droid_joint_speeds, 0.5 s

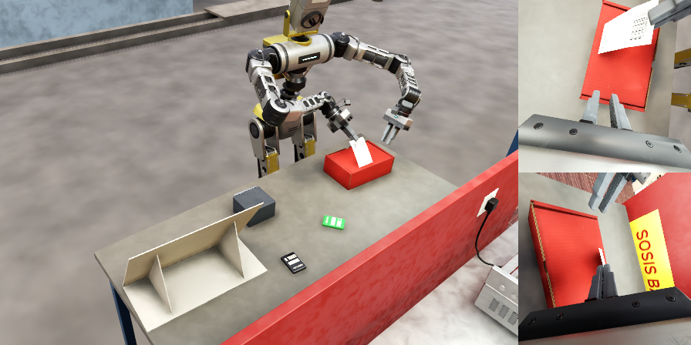R joints 76 24 -104 125 14 -77 17, 416 25 169, 72 33 -61, 64 -1 76, 0. L joints 68 49 -75 94 95 -72 -51, 469 164 145, 0 -43 -90, -100 2 0, 19. Torso joints 463. Base. Camera 1462 -1205 1117, -66 47 -59, 56 83 3

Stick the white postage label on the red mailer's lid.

[-0.16, -0.06, -0.17, -0.02, -0.26, -0.05, 0.13, 1.00, 0.04, -0.38, -0.13, -0.04, -0.19, 0.11, 0.35, 0.83, 0.000, 0.000, 0.000, 0.000]
